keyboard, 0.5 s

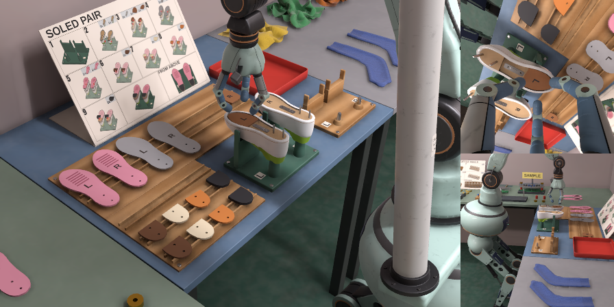R 31 690 1085, 0 100 0, -77 0 64, 46, tips 0 -31 146, 27 16 146, -26 16 146. Base. Camera 849, 0 61 79, 100 -1 0

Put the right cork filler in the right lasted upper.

> a8 f6 w91 z2 index 1 0 0
